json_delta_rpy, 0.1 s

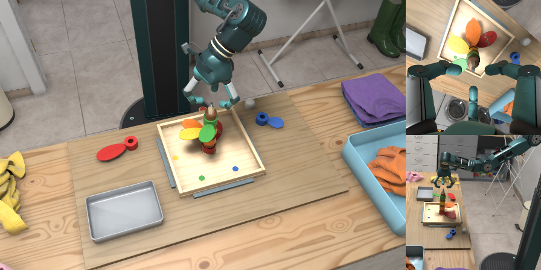R 616 69 251, 0 0 -100, -15 99 0, 48, tips 0 -32 137, 28 16 137, -29 16 136. Camera 1278 -95 966, -61 13 -78, 18 98 3

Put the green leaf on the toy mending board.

{"arm": {"position": {"x": 0.0, "y": 0.0, "z": -6.0}}}
